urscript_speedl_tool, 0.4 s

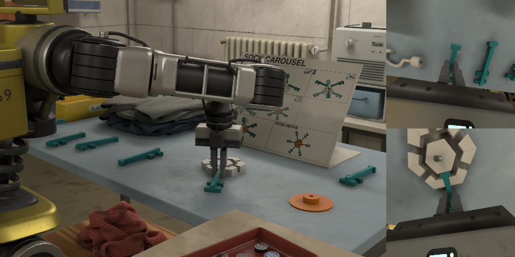R 64 449 1220, 0 100 0, 98 0 -22, 9. L -466 419 1626, -3 100 -3, 69 0 -73, 9. Base. Camera 1269, 0 26 96, 100 0 0

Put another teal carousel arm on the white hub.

speedl(in_tool([0.001, -0.001, -0.022, 0.00, -0.01, -0.01]), a=5) # right
rq_move(186) # right
speedl(in_tool([0.065, 0.219, -0.033, 0.02, 0.03, 0.61]), a=5) # left
rq_move(255) # left
set_base([0.000, 0.000, 0.000])
